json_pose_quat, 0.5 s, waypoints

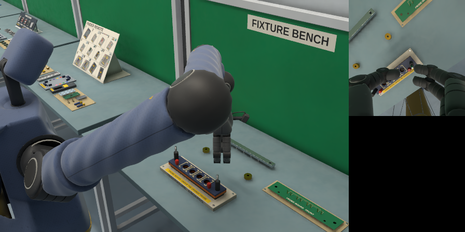R 597 -306 172, 1 0 -100, -58 -81 -1, 28, tips 0 -26 158, 15 25 160, -15 25 160. Base. Camera -38 -1177 927, 41 77 -49, 87 -50 -5
{"arm": {"position": [0.597, -0.306, 0.172], "rotation": [0.004, -0.952, 0.305, -0.005], "gripper": 0.028, "thumb": [0.000, -0.026, 0.158], "index": [0.015, 0.025, 0.160], "middle": [-0.015, 0.025, 0.160]}, "base": [0.000, 0.000, 0.000]}

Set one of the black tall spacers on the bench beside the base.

{"arm": {"position": [0.579, -0.318, 0.132], "rotation": [-0.001, -0.977, 0.215, -0.001], "thumb": [0.000, -0.027, 0.158], "index": [0.015, 0.024, 0.160], "middle": [-0.015, 0.024, 0.160]}, "base": [0.000, 0.001, 0.000]}
